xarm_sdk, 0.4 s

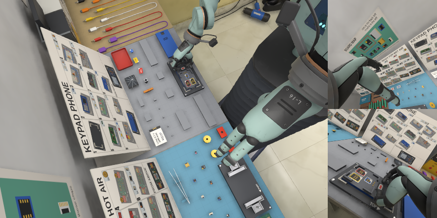R 253 -328 20, 12 31 -94, 93 -37 -1, 12, tips 14 21 91, 14 55 92, 5 36 58. L 471 -29 463, 0 0 -100, -100 0 0, 81, tips 13 10 103, 18 -89 104, 3 -90 105. Base. Camera 614 -52 799, -23 -25 -94, -71 70 -1
right.set_servo_cartesian([252.6, -328.1, 20.1, -179.7, -19.6, 68.4])
right.set_gripper_position(130)
right.move_thumb(13.9, 20.9, 90.6)
right.move_index(14.4, 55.2, 91.8)
right.move_middle(5.2, 36.4, 57.6)
left.set_servo_cartesian([470.9, -28.6, 462.8, 179.8, 0.0, -90.0])
left.set_gripper_position(850)
left.move_thumb(12.7, 10.3, 103.3)
left.move_index(17.8, -89.0, 104.3)
left.move_middle(3.4, -89.5, 105.2)
base.move(0.0, 0.0, 0.0)

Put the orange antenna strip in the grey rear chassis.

right.set_servo_cartesian([252.0, -332.5, 25.6, -179.6, -19.6, 68.4])
right.set_gripper_position(147)
right.move_thumb(13.7, 20.8, 90.6)
right.move_index(14.2, 57.7, 91.8)
right.move_middle(5.2, 36.4, 61.7)
left.set_servo_cartesian([471.0, -28.6, 462.8, 179.9, -0.1, -90.0])
